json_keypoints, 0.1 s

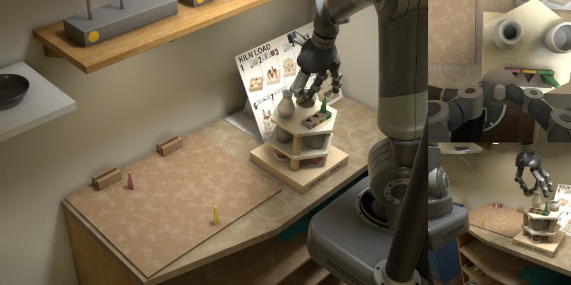R 459 -198 302, 18 -1 -98, -1 -100 1, 12, tips 0 -19 176, 30 95 176, 0 16 177, -30 95 176. Base. Camera -350 920 1163, 58 -55 -60, -69 -73 1
{"arm": {"points": [437.4, -196.4, 420.0, 458.8, -182.1, 301.7, 458.5, -213.6, 302.1], "thumb": [0.0, -19.0, 175.7], "index": [30.3, 95.2, 175.8], "middle": [0.0, 15.8, 177.2], "ring": [-30.3, 95.4, 176.2]}, "base": [0.0, 0.0, 0.000]}

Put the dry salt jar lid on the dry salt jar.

{"arm": {"points": [464.1, -236.0, 441.9, 485.4, -228.2, 323.7, 485.2, -248.2, 324.0], "thumb": [0.0, -11.1, 172.8], "index": [30.3, 95.3, 175.6], "middle": [0.0, 4.3, 172.4], "ring": [-30.3, 95.3, 176.3]}, "base": [-0.2, 0.0, 0.000]}
